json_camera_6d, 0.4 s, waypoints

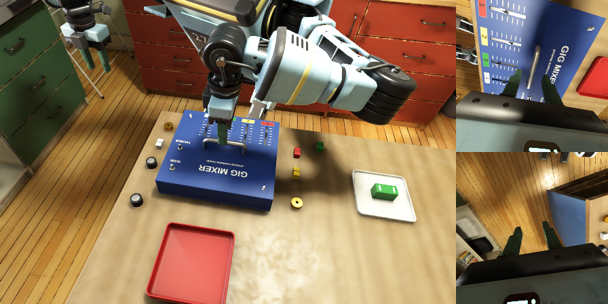R -381 -253 828, -1 65 76, 96 21 -17, 42. L -7 -46 656, -1 65 76, -19 74 -64, 42. Base. Camera 1420, 2 -65 -76
{"right": {"position": [-0.381, -0.253, 0.828], "rotation": [0.270, -0.726, 0.632, 0.963, 0.212, -0.168], "gripper": 0.042}, "left": {"position": [-0.007, -0.046, 0.656], "rotation": [0.983, 0.150, -0.110, -0.186, 0.745, -0.641], "gripper": 0.042}, "base": [0.000, 0.000, 0.000]}

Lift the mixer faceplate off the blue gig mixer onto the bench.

{"right": {"position": [-0.381, -0.253, 0.828], "rotation": [0.269, -0.726, 0.633, 0.963, 0.211, -0.168], "gripper": 0.042}, "left": {"position": [-0.011, -0.019, 0.688], "rotation": [0.983, 0.150, -0.108, -0.184, 0.751, -0.634], "gripper": 0.042}, "base": [0.000, 0.000, 0.000]}
